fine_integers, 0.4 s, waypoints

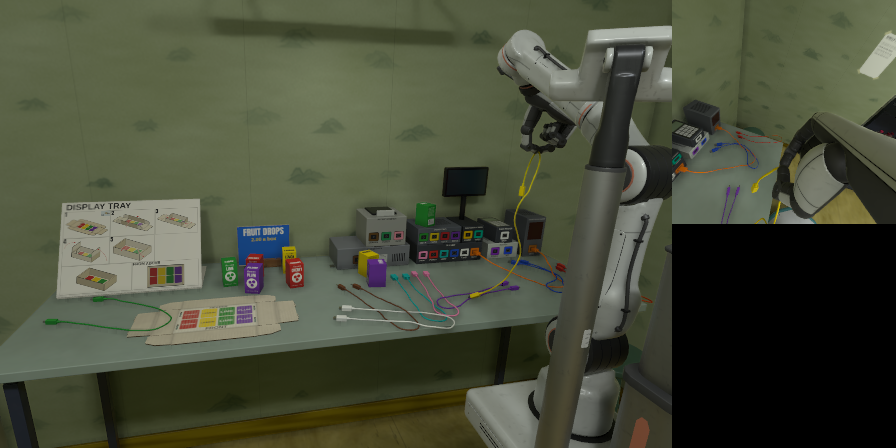R 432 -115 1274, 26 -2 -97, -14 -99 -2, 0, tips 25 56 155, 27 75 157, 10 64 89, -14 61 79, -31 59 72. Base. Camera -563 670 1391, 94 -21 -27, -21 -98 1
43181,-11549,127440,31067,-2209,4050,0,2534,5650,15467,2652,7457,15718,964,6362,8912,-1423,6133,7917,-3144,5908,7169,0,0,0

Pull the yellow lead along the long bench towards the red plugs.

42460,-17297,121418,31050,-3184,2247,0,2544,6716,14884,2878,6362,15034,961,6362,8926,-1442,6159,7899,-3090,5909,7161,20,-4,1
